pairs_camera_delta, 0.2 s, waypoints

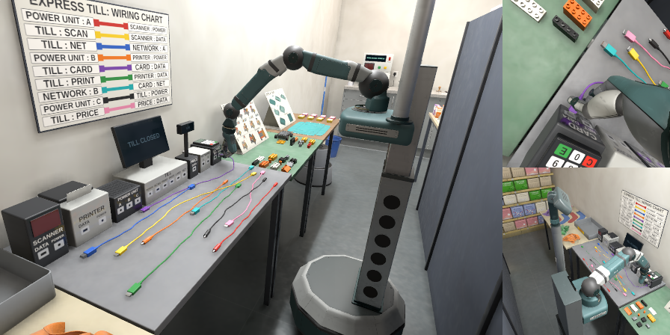R -150 -60 1525, -64 53 56, 57 82 -12, 0, tips 49 50 117, 21 50 122, 5 36 70. Base. Camera 1343, 5 -93 -36

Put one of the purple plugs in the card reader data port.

position x=-4 y=+0 z=+0 rotation rx=+0.1 ry=-0.2 rz=+0.1 thumb thumb_x=-10 thumb_y=+3 thumb_z=+1 index index_x=-1 index_y=-3 index_z=-1 middle middle_x=+0 middle_y=+0 middle_z=+0 | base forward=+0 left=+0 turn_left=+0.0
